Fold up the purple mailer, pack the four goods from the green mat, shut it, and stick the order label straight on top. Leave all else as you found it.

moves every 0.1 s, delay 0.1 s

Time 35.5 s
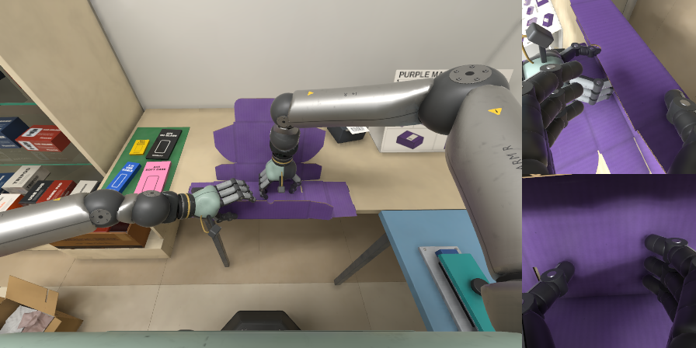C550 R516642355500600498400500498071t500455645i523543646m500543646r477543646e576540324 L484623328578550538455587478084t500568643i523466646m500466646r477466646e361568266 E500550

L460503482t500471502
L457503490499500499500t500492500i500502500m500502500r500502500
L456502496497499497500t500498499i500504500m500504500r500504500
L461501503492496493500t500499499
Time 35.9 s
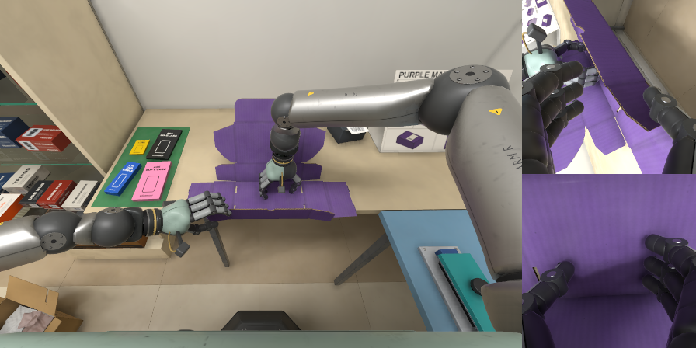C550 R516642355499600498400499498071t500455645i523543646m500543646r477543646e576540324 L464624322578549538457587476061t500546645i523467646m500467646r477467646e356557249 E500550

Rr500505501 L467500514482491486500t500493500
L473499523473486479500t500490500
R503510497498499499500 L476499528469484475500t500488500
Rt500498500r500505501 L480499524473486478500t500497500i500502500m500502500r500502500
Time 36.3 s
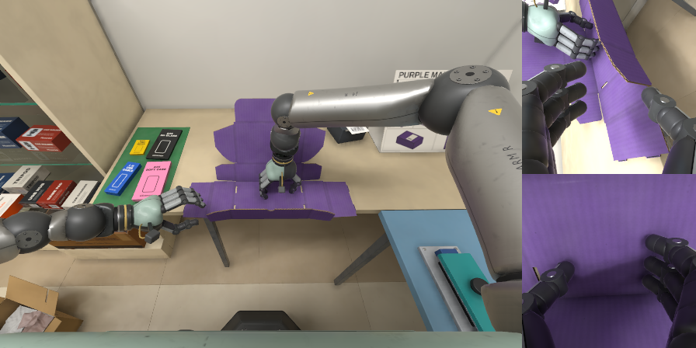C550 R516642355499600498400499498071t500455645i523543646m500543646r477543646e576540324 L452624328583541537484582446053t500540645i523470646m500470646r477469646e356555247 E500550

Rr500505501 L489499514484492487500i500500501m500500501r500500501
Rt500498501r500505502 L498499504t500498500i500501500m500501500r500501500
Lt500495500i500499500m500499500r500499500
Rm500499500r500506502 Lt500495500
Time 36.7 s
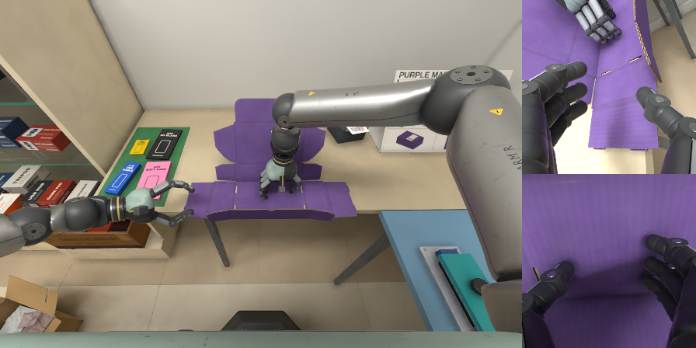C550 R516642355499600498400499498070t500455645i523543646m500543647r477543646e576540324 L448623334585535538503571429049t500537645i523470647m500470647r477470647e356556248 E500550

L502502506498500500500i500502500m500502500r500502500
L503506527490500501500t500490498i500506499m500506499r500506499
Rt500498500 L504510546483500502500t500498500i500501500m500501500r500501500e510520544
L505512554481500502500i500498500m500498500r500498500
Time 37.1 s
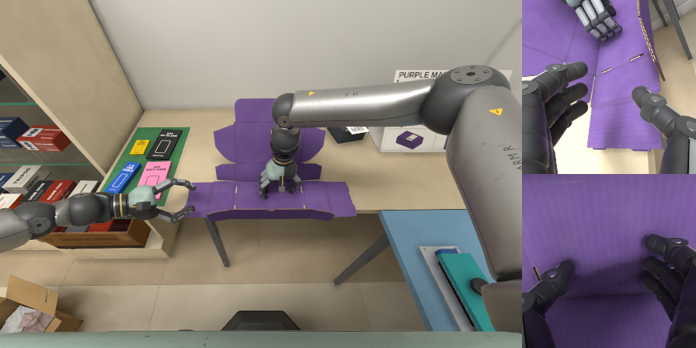C550 R516642355499600499400499498070t500455645i523543646m500543647r477543647e576540324 L448625342585539535502564423039t500530644i523473646m500473646r477473646e358561258 E500550

L505512554481500502500t500503501
Rr500506501 L505513553480500502500i500498500m500498500r500498500
L504511554480500503500
L505512552481500503500
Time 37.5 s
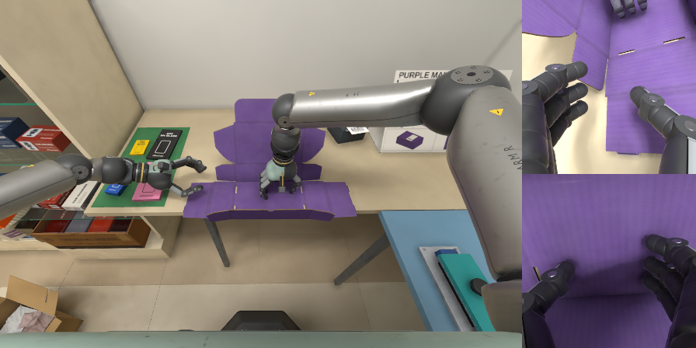C550 R516642355499600499400499498070t500455645i523543646m500543647r477543647e577540324 L450631364585549521501538408043t500531645i523470646m500470646r477470646e369569283 E500550

L508511547483500502500
L516509537487500499500
Rr500506501 L524506523492500496500
L528505505495500495500
